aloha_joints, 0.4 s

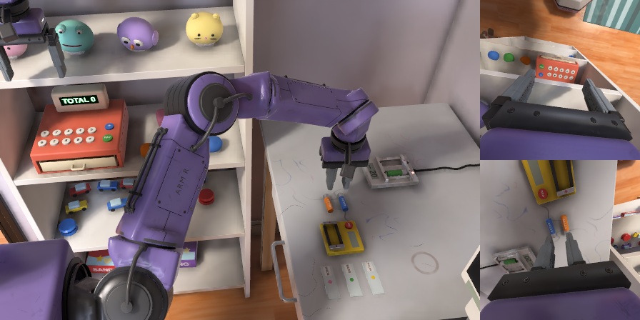R joints 129 18 -58 79 61 -74 -48, 406 -650 832, 3 -1 -100, 7 100 -1, 25. L joints 123 -14 76 24 -1 -143 96, 556 -30 1078, 0 0 -100, 0 100 0, 94. Torso joints 597. Camera -250 -364 1586, 70 -7 -71, -11 -99 -1
[2.144, -0.240, 1.330, 0.425, -0.015, -2.490, 1.677, 1.00, 2.253, 0.311, -1.015, 1.376, 1.059, -1.287, -0.844, 0.27, 0.597]

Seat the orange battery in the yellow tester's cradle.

[2.145, -0.237, 1.330, 0.428, -0.017, -2.487, 1.676, 1.00, 2.231, 0.281, -0.997, 1.433, 1.063, -1.256, -0.921, 0.27, 0.597]
